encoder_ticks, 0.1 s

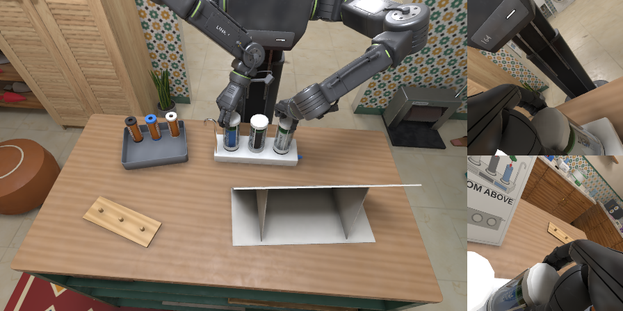R joints 124 17 -129 129 73 -77 142, 426 -92 169, -1 0 -100, 84 -54 0, 49, tips 13 9 104, 20 70 105, 5 71 105, -9 36 47, -18 35 43. L joints 106 26 -119 91 142 -80 -112, 424 82 170, -1 0 -100, 94 34 -1, 49, tips 14 -7 105, 20 -69 105, 5 -69 105, -9 -36 47, -18 -35 43. Torso joints 740. Base. Camera 1013 -55 775, -59 -3 -80, -7 100 2
3456,2245,575,3518,2879,1176,3665,49,13,9,104,20,70,105,5,71,105,-9,36,47,-18,35,43,3254,2342,697,3083,3665,1135,773,49,14,-7,105,20,-69,105,5,-69,105,-9,-36,47,-18,-35,43,740,0,0,2048

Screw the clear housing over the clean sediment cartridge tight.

3471,2213,564,3498,2934,1176,3712,34,14,41,97,18,52,103,4,53,101,-9,36,47,-18,35,43,3294,2299,636,3071,3701,1128,694,35,16,-40,98,19,-53,103,5,-52,101,-9,-35,47,-18,-35,43,740,0,0,2048
